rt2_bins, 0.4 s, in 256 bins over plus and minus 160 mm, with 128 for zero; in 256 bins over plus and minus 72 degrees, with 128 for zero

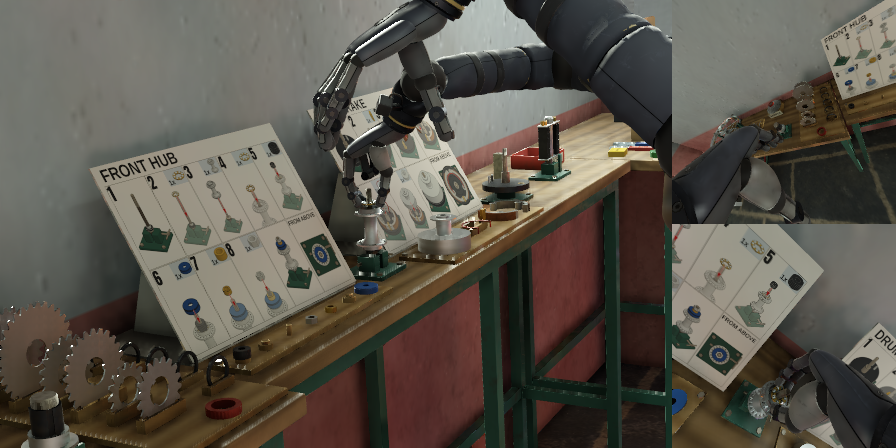R 565 -347 979, 0 0 -100, 92 -40 0, 22, tips 15 27 124, 24 63 126, 6 63 125, -10 42 56, -22 41 51. L 465 353 1190, 0 0 -100, -100 0 0, 96, tips 15 12 123, 21 -106 124, 4 -106 125, -13 -107 122, -28 -104 102. Base. Camera 362 1483 1353, 14 -97 -22, -99 -13 -7

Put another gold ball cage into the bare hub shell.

0 130 136 144 128 128 129 155 128 122 128 128 135 128 128 136 128 128 127 130 128 126 129 128 128 128 128 128 128 0 128 128 128 128 128 128 128 128 128 128 128 128 128 128 128 128 128 128
